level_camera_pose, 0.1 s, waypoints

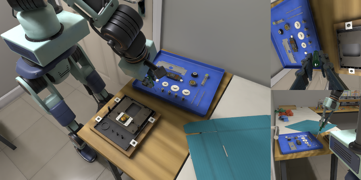R 22 449 432, 22 91 34, -48 40 -78, 16. Base. Camera 585, -5 75 65, 100 6 0
R505612358522591534452540422016 B500500500

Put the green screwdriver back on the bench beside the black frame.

R505613358522591534452540422000 B500501500
